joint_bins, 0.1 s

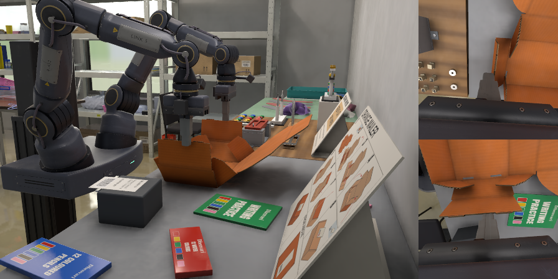R joints -1 28 10 87 -26 72 -69, 498 -198 968, 0 0 -100, 100 -1 0, 0. L joints -14 29 -4 86 -20 70 17, 501 178 966, 0 1 -100, -2 -100 -1, 0. Torso joints 456. Base. Camera 837 -1050 1195, -30 92 -24, 95 31 1

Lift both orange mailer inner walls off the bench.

128 128 128 128 128 128 128 0 128 128 128 128 128 128 128 0 128 128 128 128
